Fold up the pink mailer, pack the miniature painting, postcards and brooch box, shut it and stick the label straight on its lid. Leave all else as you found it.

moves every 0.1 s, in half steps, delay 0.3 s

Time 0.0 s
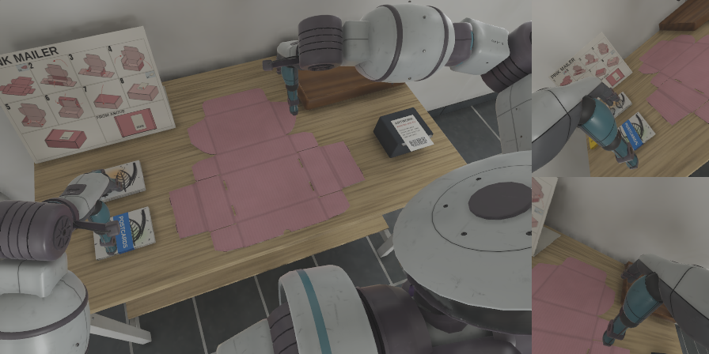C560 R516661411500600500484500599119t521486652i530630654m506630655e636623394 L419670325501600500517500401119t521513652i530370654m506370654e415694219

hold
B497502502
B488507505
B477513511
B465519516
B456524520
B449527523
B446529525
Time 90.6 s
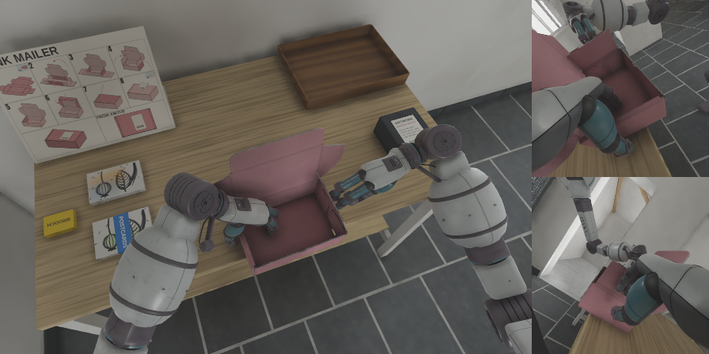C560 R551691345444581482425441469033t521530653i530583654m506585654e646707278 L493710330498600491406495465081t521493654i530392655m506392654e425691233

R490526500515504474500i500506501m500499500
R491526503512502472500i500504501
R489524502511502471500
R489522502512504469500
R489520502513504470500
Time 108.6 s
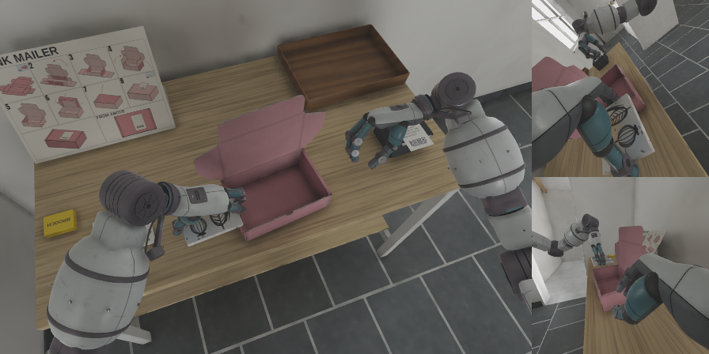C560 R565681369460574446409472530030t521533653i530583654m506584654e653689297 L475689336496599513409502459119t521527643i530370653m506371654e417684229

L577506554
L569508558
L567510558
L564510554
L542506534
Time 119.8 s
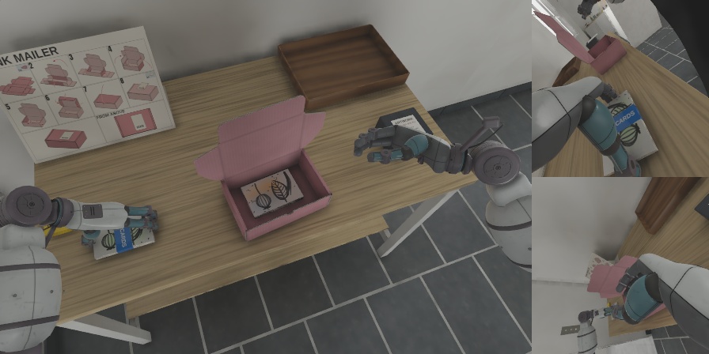C560 R558653356405491470469545584030t521533653i530583654m506584654e677695263 L409709332500600508406502467119t523526645i530362649m506362651e404674216

hold
hold
hold
L500498500
L498496499
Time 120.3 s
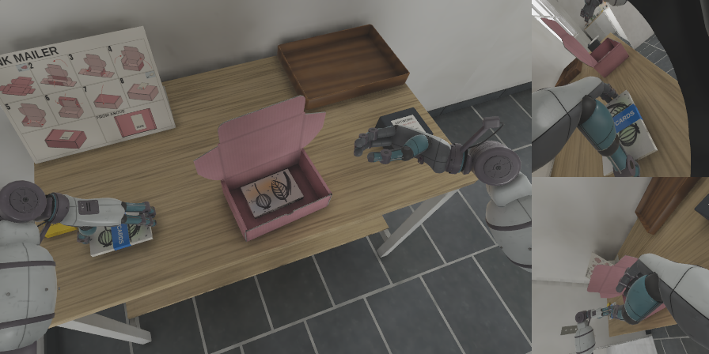C560 R558653356405491470469545584030t521533653i530583654m506584654e677695263 L409706332500600508406502467119t522525645i530362649m506362651e404673217

hold
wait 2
L540484489502498501500
L576466478503496502500
L590458472503494502500
L590458472504494501500
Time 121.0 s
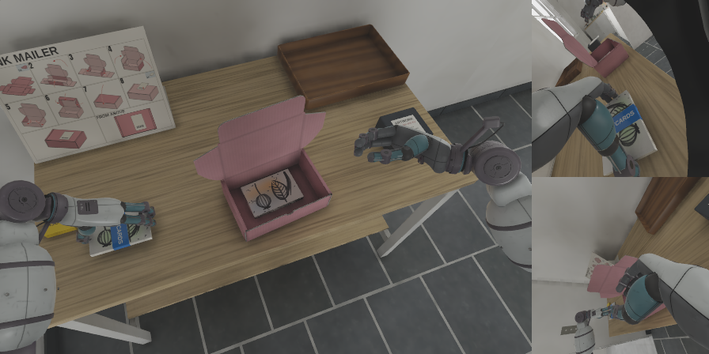C560 R558653357405491470469545584030t521533653i530583654m506584654e677695263 L412705331499600508406502467119t522525645i530362649m506362651e404674215

L590460475503496499500
L588462478503496499500
L588466486503496499500
L591472492503496499500i499511504m501505501
L592480508503496499500
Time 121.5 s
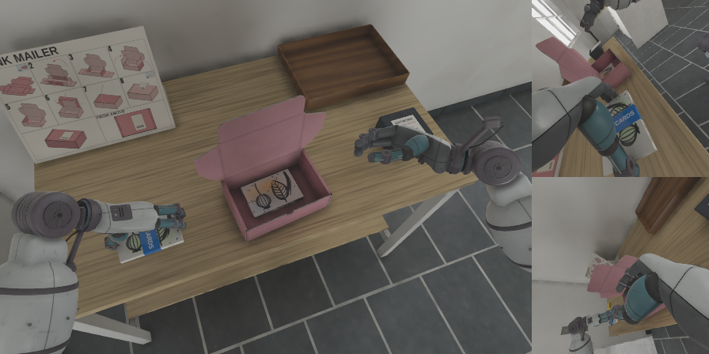C560 R558653356405491470469545584030t521533653i530583654m506584654e677695263 L436694325496599511408501462119t522525645i530362649m506362651e404676208

L590488521
L589496533
L589498540501500498500
L591500541
L591498541503498499500
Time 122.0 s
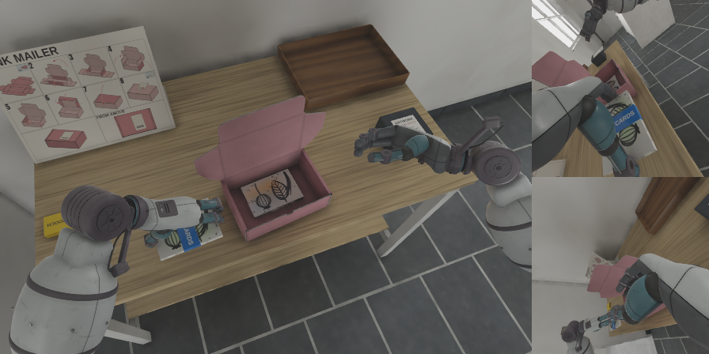C560 R558653356405491470469545584030t521533653i530583654m506584654e677695263 L460689328495599513409501459119t522525645i530362649m506362651e409680216

L589498540
L588500542
L584502544
L579504548t499498500m500504500
L570506551
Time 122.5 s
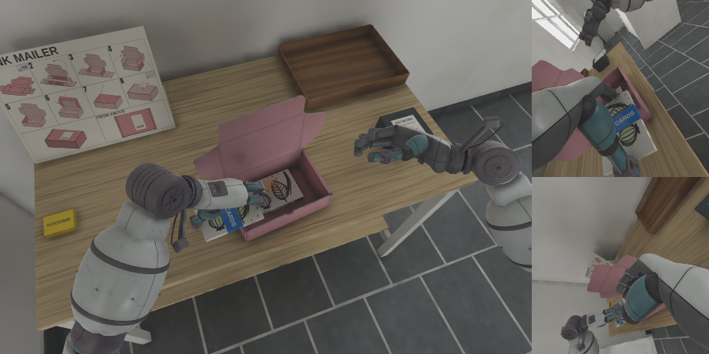C560 R558653356405491470469545584030t521533653i530583654m506584654e677695263 L485690339495599513409501458119t522525645i530362649m506362651e420685234

L564508554503498499500
L563508553
L558508550
L536506532
hold
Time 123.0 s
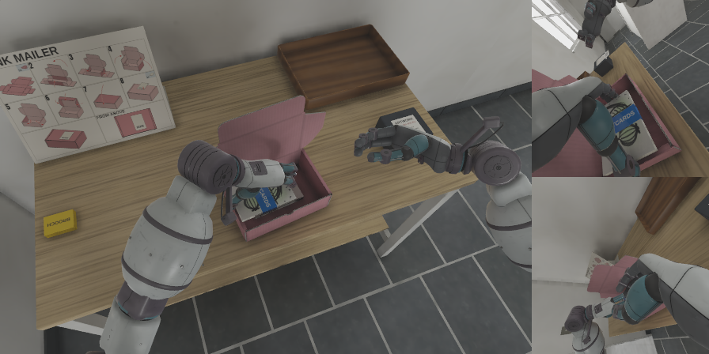C560 R558653356405491470469545584030t521533653i530583654m506584654e677695263 L504692354495599513409501458119t522525644i530362649m506361650e433686250

hold
hold
hold
hold
L499528504
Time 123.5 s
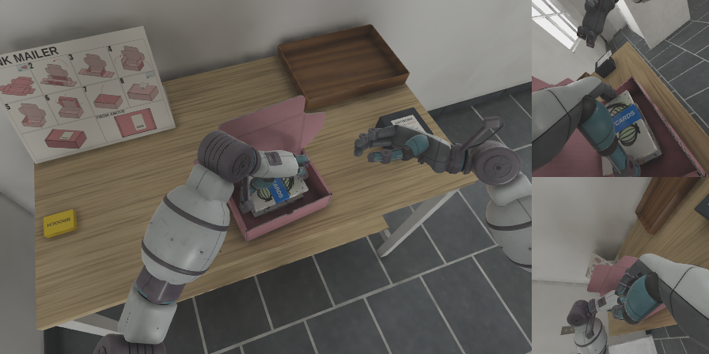C560 R558653356405491470469545584030t521533653i530583654m506584654e677695263 L508692358495599514409501458119t522525644i530362649m506361650e437686254

L499556509
L499564509
L499552509
L498540506
L498526503t498499501i500508503m500503501
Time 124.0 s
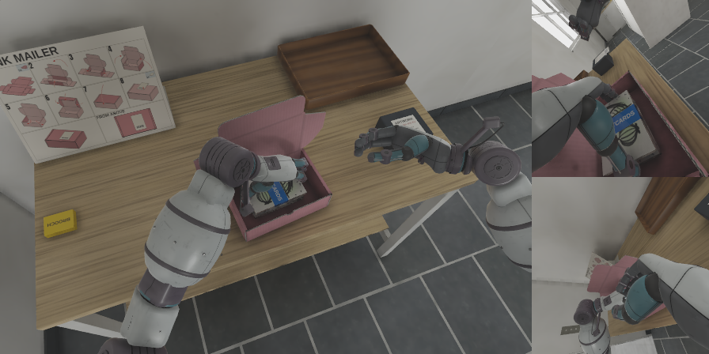C560 R558653356405491470469545584030t521533653i530583654m506584654e677695263 L508702359495599514409502458119t522525644i530362649m506361650e438689251

L498514499t499500500i500503501m500501500
Lt500500499i500499500m500499500
L500500500t499500499i500499499m500499499
Lt498500499i500499499m500499499
Lt500501499m500499499
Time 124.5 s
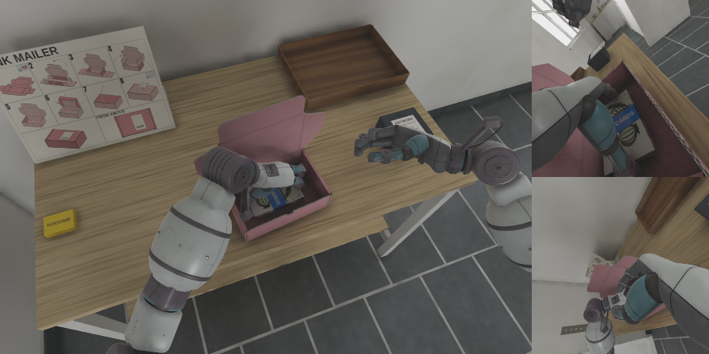C560 R558653356405491470469545584030t521533653i530583654m506584654e677695263 L508708360495599514409502458119t522526644i530361649m506361650e439691249

Lt499503498i500497498m500497498
Lt501507497i500494495m500493495
Lt500505498i500494495m500494495
Lt501502499
L500498500t500499501
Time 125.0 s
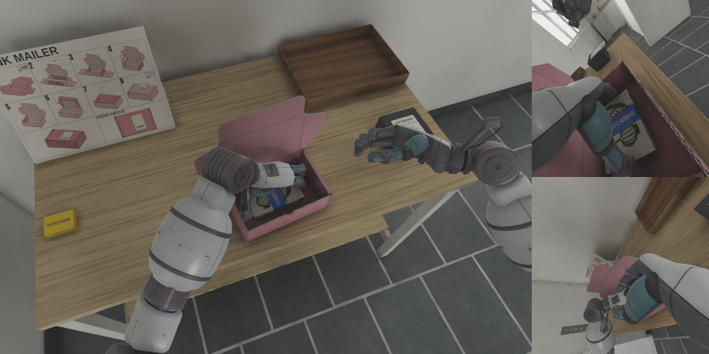C560 R558653356405491470469545584030t521533653i530583654m506584654e677695263 L508708360495599514409502458119t521530642i530358646m506357647e439691250

L500488500t500499501
L501474498
L503456492
L505440489
L506430487
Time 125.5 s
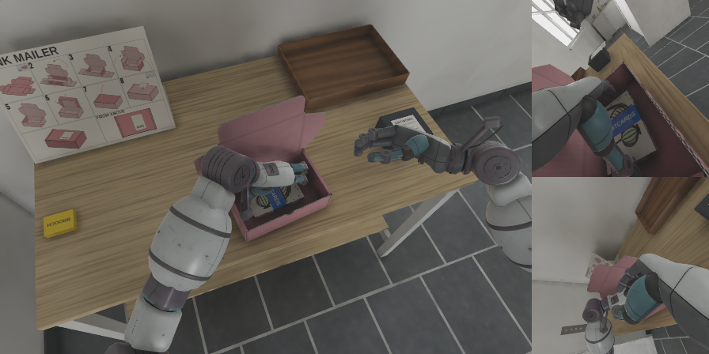C560 R558653356405491470469545584030t521533653i530583654m506584654e677695263 L508706360495599514409502458119t521530642i530353643m506353644e438690250

L506436487
L504462491498502499500
L501486498i500501500
hold
hold
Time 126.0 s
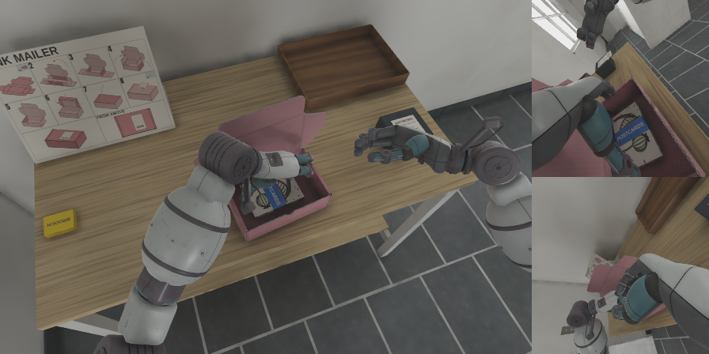C560 R558653356405491470469545584030t521533653i530583654m506584654e677695263 L509690357495599514409502458119t521530642i530353643m506353644e437685254

L463498479499484497500t500498501i500500501m500502502
L425494458499468494500t500495503i500504503m500505504
L407494448501462496500t500491505i500507506m500509506
L412494448499464497500t500489507i500510507m500511507
L415496451498464496500t500492505i500511507m500511507
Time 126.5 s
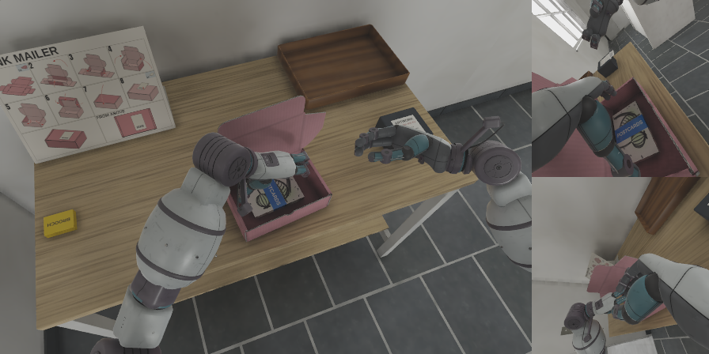C560 R558653357405491470469545584030t521533653i530583654m506584654e677695263 L502690353496599513415503448119t521529643i530355644m506355646e432687247

L414496452498464496500i500512506m500511505e461508419
L414496452499464497500t500496502i500512505m500511503
L412496451499464497500t500494503i500512503m500512501
L413496450499464497500t500492503i500509501m500512500
L414496452498464499500t500489503i500508500m499511500
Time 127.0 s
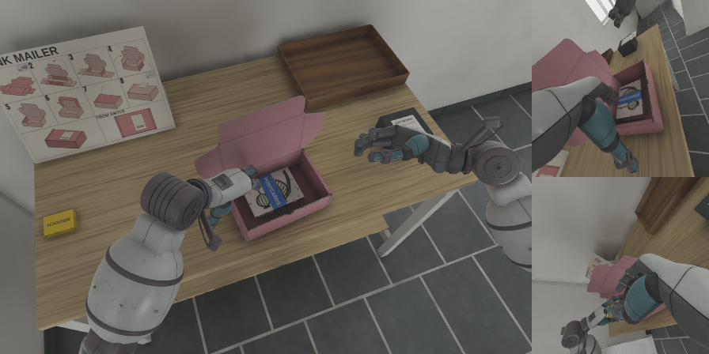C560 R558653357405491470469545584030t521533653i530583654m506584654e677695263 L478688339495599511437506422119t521518650i530371654m506371655e420689225

L413496454498466499500t500488502i500508500m499511500
L413496457498466496500t500488501i500510500m500505500
L411500467498468496500t501491500i500504500m500505500
L407504479498470499500i500503500
L406510495498474499500t500498498i500502500
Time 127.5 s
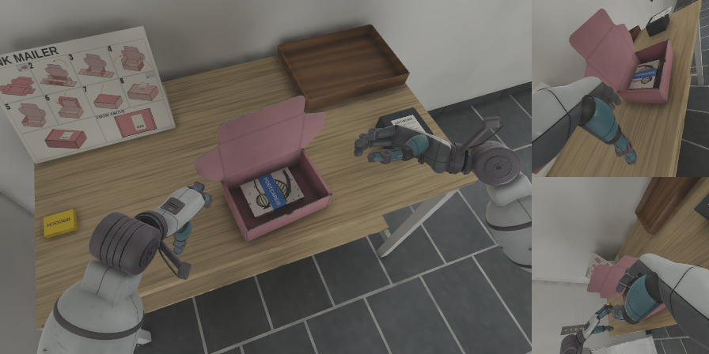C560 R558653356405491470469545584030t521533653i530583654m506584654e677695263 L454687326496599509467507406096t521503654i530386655m506388655e410686203

L404512509497476498500e493494483
L401516519497478498500t500496500
L399516523497480501500m500501500
L398516524497480501500t500499500m500500499
L398516524498480499500t500499500
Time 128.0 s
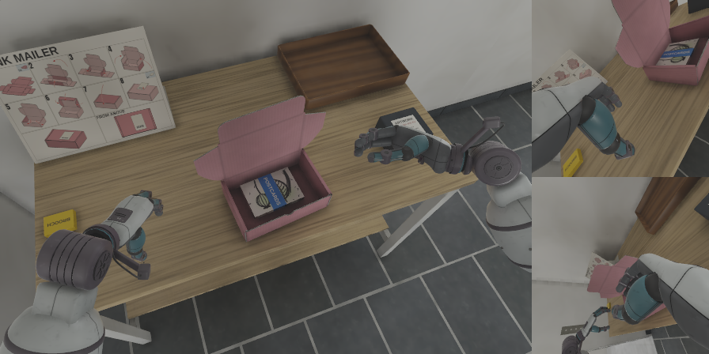C560 R558653356405491470470545584030t521533653i530583654m506584654e677695263 L428690325497600506491506401086t521496653i530390655m506390655e407684194

L400516525498480499500m500499500
L400516525498478499500
L401516524498478499500
L399518523498480499500
L398516524497480501500
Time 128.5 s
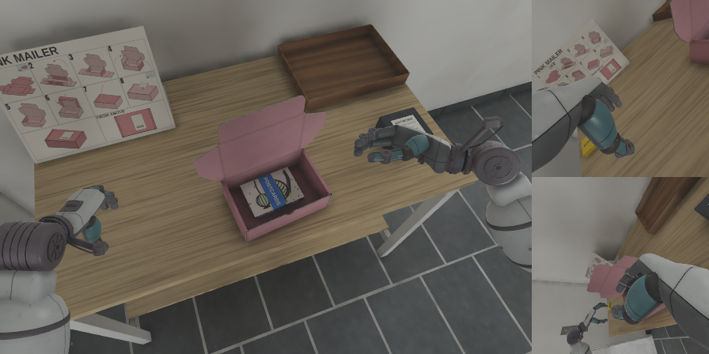C560 R558653356405491470470545584030t521533653i530583654m506584654e677695263 L400694331498600503510503401084t522494653i530390655m506390654e405681197

L400516525497480501500
L400516525500480500500
L406516523500480500500
L442510513
hold
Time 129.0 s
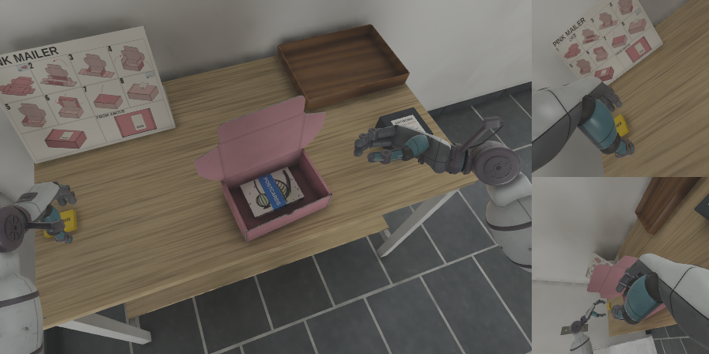C560 R558653356405491470470545584030t521533653i530583654m506584654e677695263 L373698337501600500529500404084t522494653i530391655m506390655e404678206

L502500501501500503500
hold
hold
L499500502
L503508499500502500500
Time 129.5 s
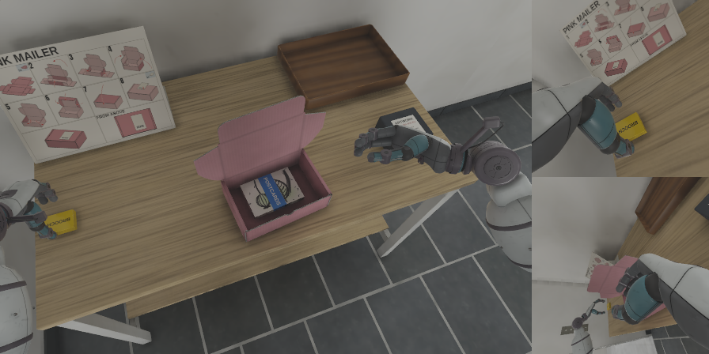C560 R558653356405491470469545584030t521533653i530583654m506584654e677695263 L366700338500600500534500406084t522494653i530391655m506390655e404677209

L510526500500508500500
L514538500500510500500
L513538499500506500500
L507534497500504500500
L501532498
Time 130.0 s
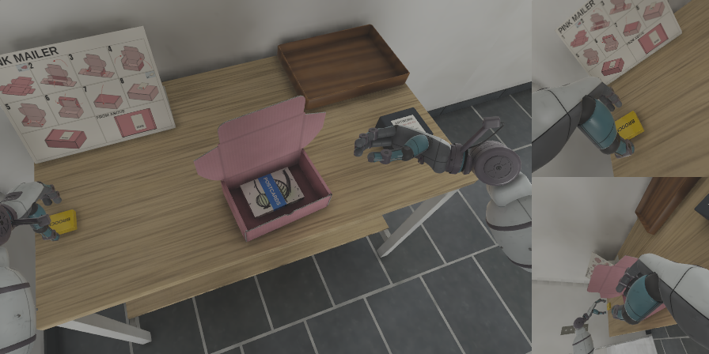C560 R558653356405491470469545584030t521533653i530583654m506584654e677695263 L368704338500600500529500404084t522494653i530391655m506390655e405678208

L500522500
hold
L500502500
Lt500499500m500502500
Lt500495500i500504500m500505500
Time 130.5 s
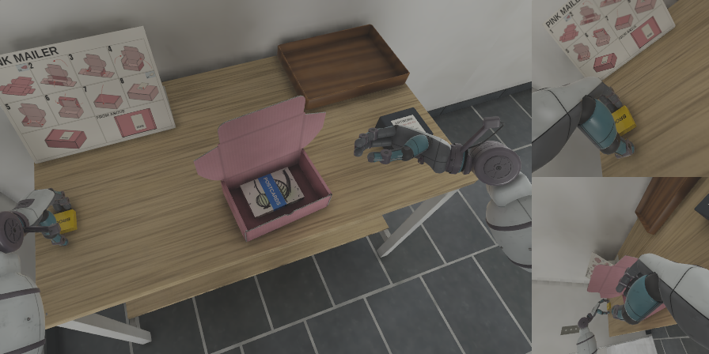C560 R558653356405491470469545584030t521533653i530583654m506584654e677695263 L368711338500600500528500404084t522494653i530391655m506390655e407681206

Lt500492500i500507500m500509500
Lt500489500i500510500m500510500
Lt500489500i500511500m500511500
Lt500490500i500511500m500511500
Lt500491500i500511500m500512500
Lt500491500i500506500m500505500
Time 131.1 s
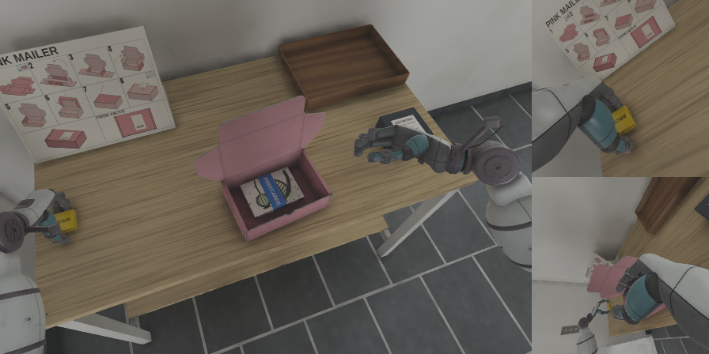C560 R558653356405491470469545584030t521533653i530583654m506584654e677695263 L368711338500600500528500404063t522484653i530400655m506401655e407681206

Lt500501500i500501500m500500499
Lt500497499i500502499m500500499
Lt500494499i500505499m500502499
Lt500491499
Lt500490499i500507499m500505499
hold
Li500507499
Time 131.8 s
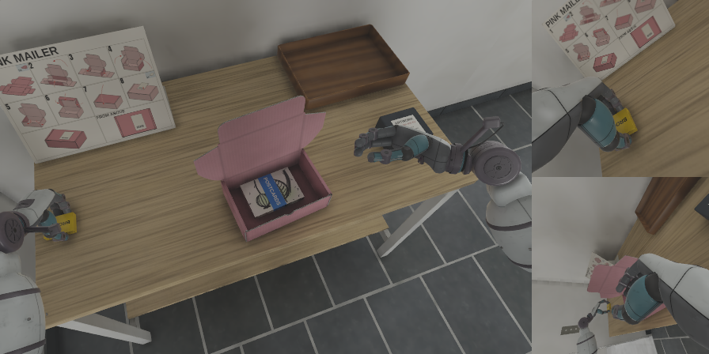C560 R558653356405491470469545584030t521533653i530583654m506584654e677695263 L368711338500600500528500404051t521479653i530408655m506408654e407681206

Lt501490499
hold
L500498500
L500490500
L500480500
L503468499
L511458498
L542460492502498501500
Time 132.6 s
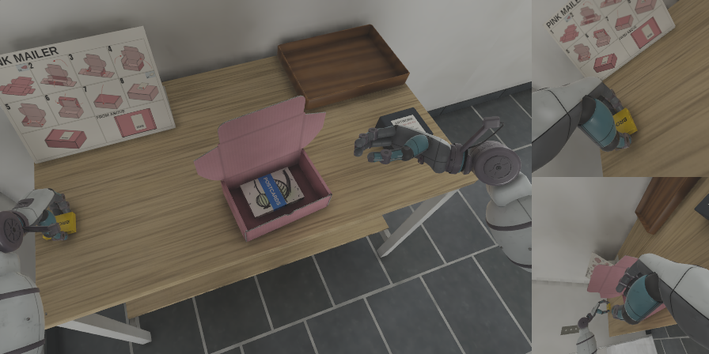C560 R558653356405491470469545584030t521533653i530583654m506584654e677695263 L368709338500600500528500404050t522479653i530409655m506409654e406680207

L576472485502496501500
L599480481500496500500
L603482481500496500500
L603484481501496498500
L603484481
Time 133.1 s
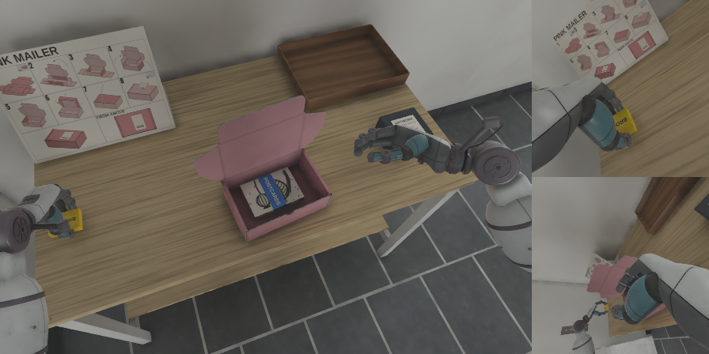C560 R558653356405491470469545584030t521533653i530583654m506584654e677695263 L382700335499600501530501405050t522479653i530409655m506409654e406681202

L603482481500496500500
L601482480500496500500
L603482481
L603482481499496497500
L603484481
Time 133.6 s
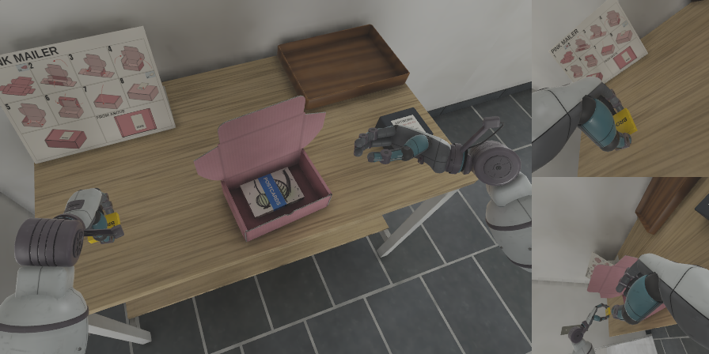C560 R558653356405491470469545584030t521533653i530583654m506584654e677695263 L410696330498600503534503406050t522479653i530409655m506409654e410687199

L601482480500496500500
L601482480500496500500
L600482482500496500500
L602484486
L601484492500498500500
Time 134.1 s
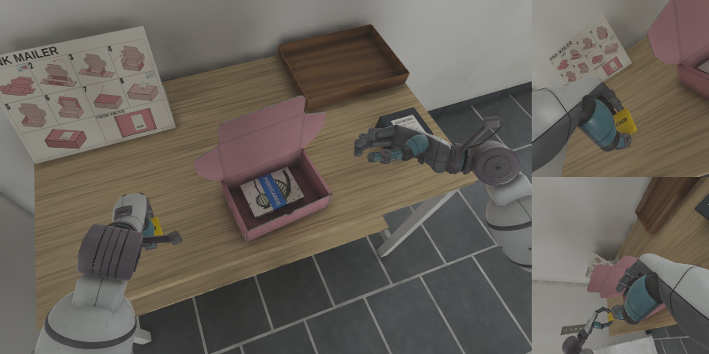C560 R558653356405491470469545584030t521533653i530583654m506584654e677695263 L438691325498600504537504407050t522479653i530409655m506409654e416693203

L598488502500496500500
L597492514500496500500
L597494528
L596498537500498500500
L594500543
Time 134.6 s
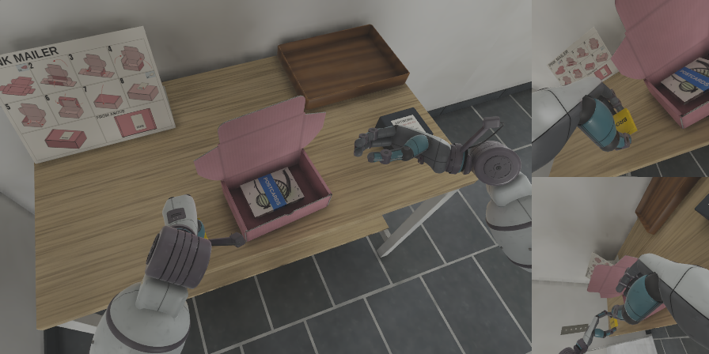C560 R558653356405491470469545584030t521533653i530583654m506584654e677695263 L465687325498600504540505409050t522479653i530409655m506409654e427699217

L593500545501498498500e560506575
L589502547e559500570
L582504550500498500500
L572508557
L563510563
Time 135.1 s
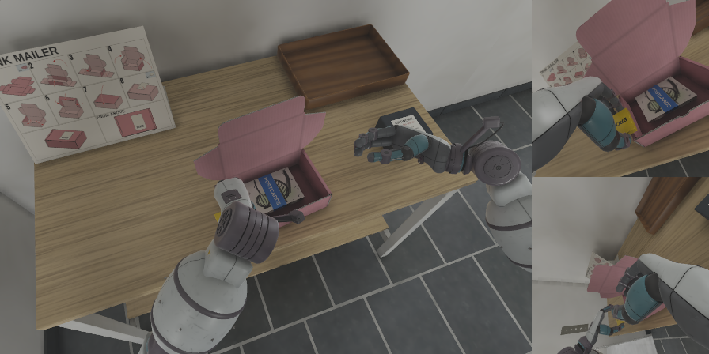C560 R558653356405491470469545584030t521533653i530583654m506584654e677695263 L490687336498600505542505409050t522479653i530409655m506409654e443702238

L559512565
L555510560e541490546
L535506537
hold
L497500501
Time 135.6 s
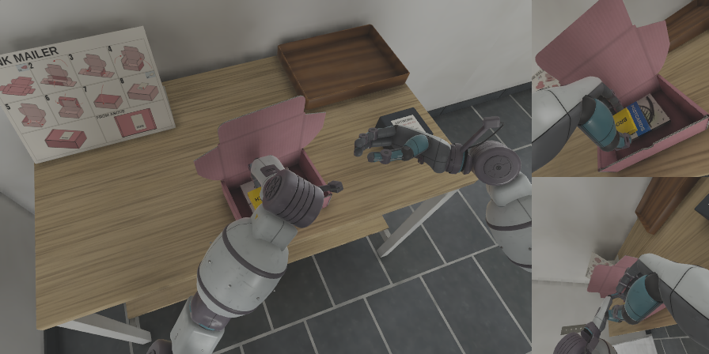C560 R558653356405491470469545584030t521533653i530583654m506584654e677695263 L508689353497600504543505410050t522479653i530409655m506409654e458700254

hold
hold
hold
hold
L500502500
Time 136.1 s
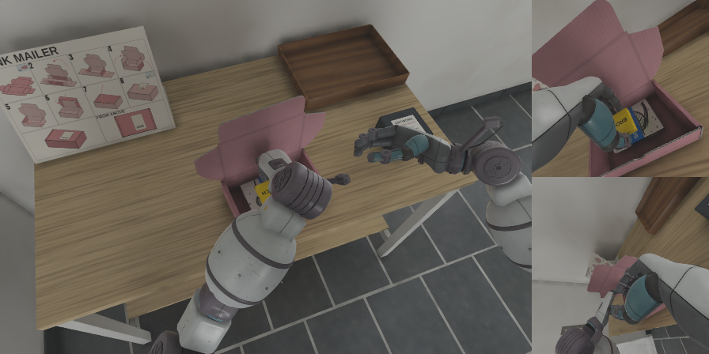C560 R558653356405491470469545584030t521533653i530583654m506584654e677695263 L509689355498600505543505410050t522479653i530409655m506409654e458700255

hold
hold
hold
L501526503
L500550507
L498552506
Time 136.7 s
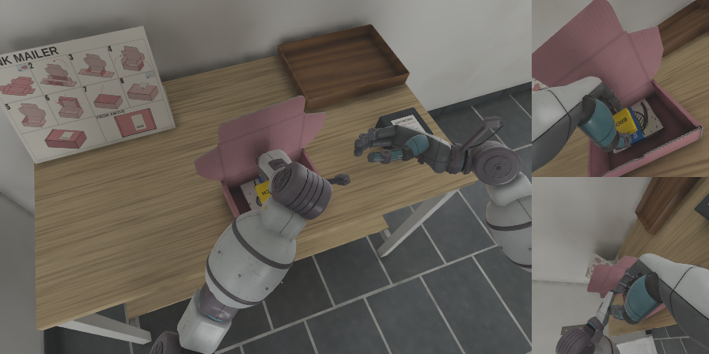C560 R558653356405491470469545584030t521533653i530583654m506584654e677695263 L509690355498600505543505410050t522479653i530409655m506409654e458700255

L498538506
L499530504
L501524503t501492499i500505499m500502500
Lt500497500i500502500m500501500
L500504500t500501500i500499500m500499500
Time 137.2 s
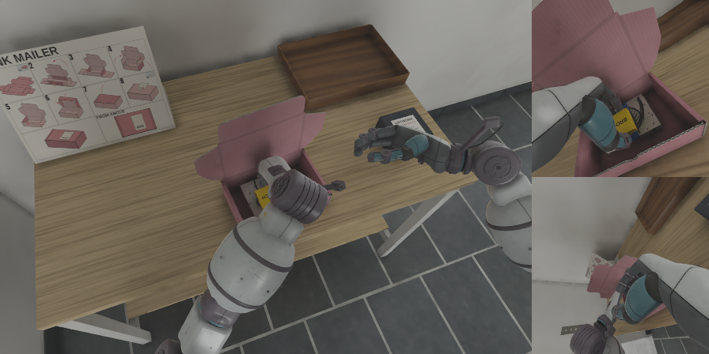C560 R558653356405491470469545584030t521533653i530583654m506584654e677695263 L509701356498600504543505410050t522479653i530409655m506409654e459703250

hold
Lt500501500i500499500m500499500
Lt500501500i500499500m500499500
Lt500503500i500497500m500497500
Lt500506500i500492500m500492500
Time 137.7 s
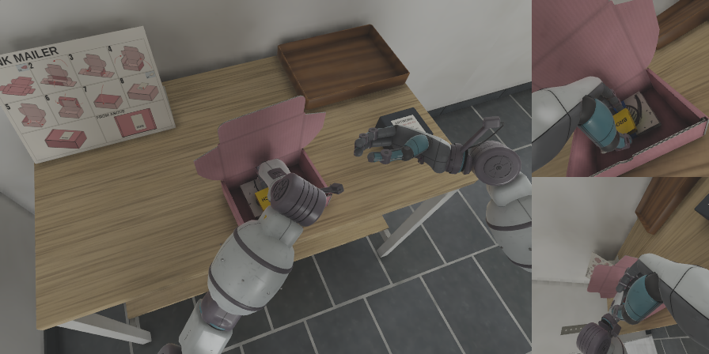C560 R558653356405491470469545584030t521533653i530583654m506584654e677695263 L509703356498600505543505410053t522481653i530407655m506407654e459704249

hold
Lt500502500
hold
hold
L500498500
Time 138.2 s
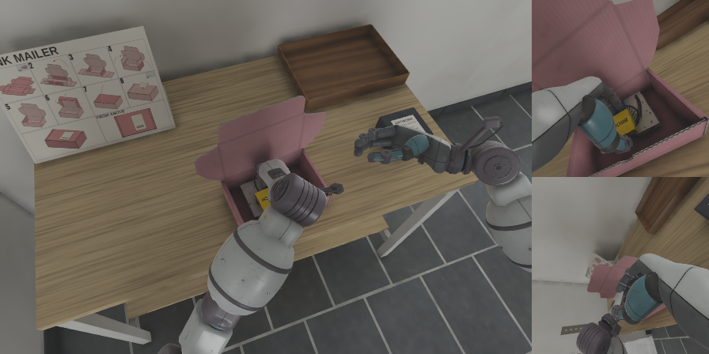C560 R558653356405491470469545584030t521533653i530583654m506584654e677695263 L509703356498600505543505410066t521486653i530399655m505399655e459704249

L501484498
L502466494e495488514
L506446487e495482521
L507436483
L506456487
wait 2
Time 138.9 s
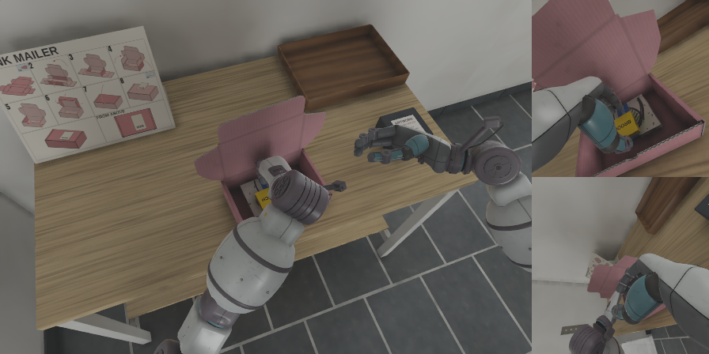C560 R558653356405491470469545584030t521533653i530583654m506584654e677695263 L510694355498600505543506410066t521486653i530399655m505399655e459701253

L499500502
hold
hold
R496500509485500494500 L501498498
R489502519470498487500 L501496496500502500500
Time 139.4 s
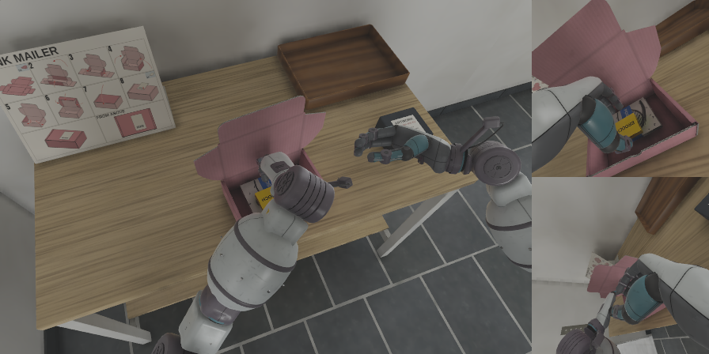C560 R558653356405491470469545584030t521533653i530583654m506584654e677695263 L510690353498600505543505410066t521486653i530399655m505399655e459700254

R488502524466498486500
R488502524466498486500
R487500523466498486500
R488500524467496484500 L501498498502500497500
R490502522467496484500 L510494490503500485500
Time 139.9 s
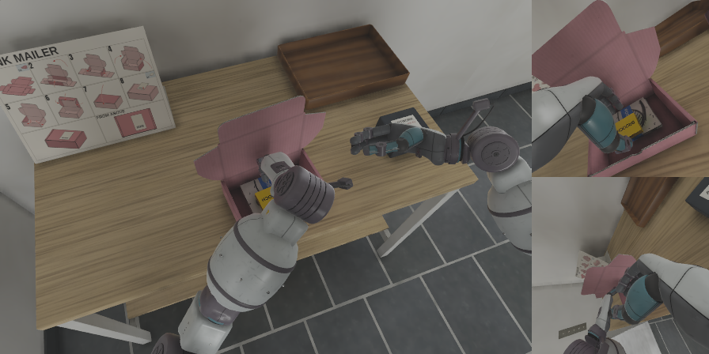C560 R555653361405493470473566570030t521533653i530583654m506584654e680686274 L510690353498600505542505409066t521486653i530399655m505399655e459700254

R490502522465498483500 L516490480505502472500
R488502521465498483500 L521488473507502466500e511534459
R487500523467498484500 L519488472508502464500e492524458
R485500521466496486500 L519490472508502464500e480516459
R487500523466496486500 L520490475508502464500e491522457
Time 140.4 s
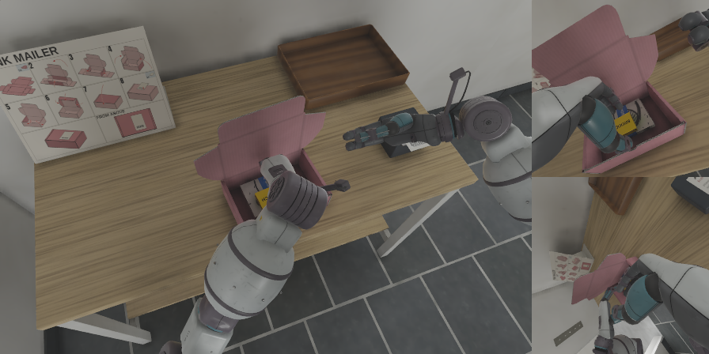C560 R552654367405496469482588544030t521533653i530583654m506584654e677676289 L514688349515599508542502409066t521486653i530399655m505399655e461705248

R487502523467498484500 L520490475506502463500
R488502524467498484500 L521490473505502465500
R488500521466496486500 L521490473507502466500
R487500523466496486500 L523490474508502464500
R487502523466496486500 L523492474508502464500
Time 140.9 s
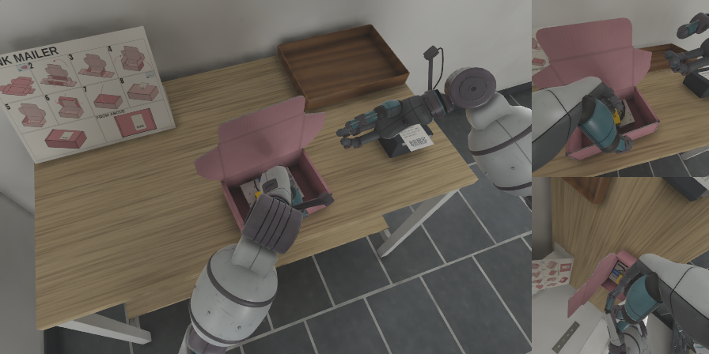C560 R549654373405499468494599513030t521533653i530583654m506584654e669670302 L521684343546588514539494408066t521486653i530399655m505399655e461712236

R487502523466498486500 L523492474508502464500
R487502523467498484500 L523492474508502464500e505520440
R487502523469496486500 L523492474507502466500e485512441
R485500521468496487500 L520492475507504466500e499516438
R485502521466496486500e457470538 L523494474506504463500e526524435
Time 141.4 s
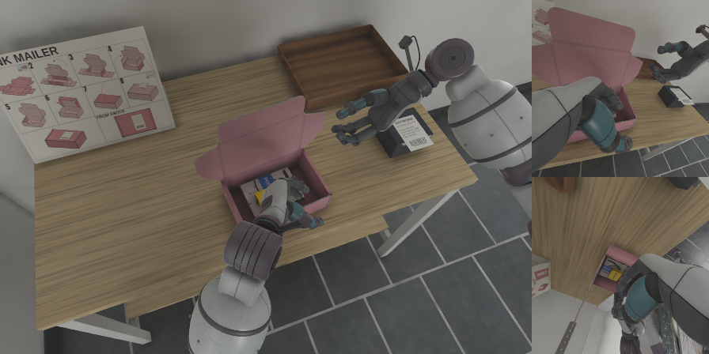C560 R545655378406500465508598480030t521533653i530583654m506584654e656665314 L529681336572567519535489407066t521486653i530399655m505399655e467721221

R487502523466498486500e468452539 L524494475506502463500
R488502524466498486500e475442539 L525492474508502464500
R487502523466496486500e471440538 L524492475508502464500e517516437
R487502523467496484500e465442537 L524494475506502463500e496506439
R486500524467498484500e456450532 L524494475506502463500e506506439
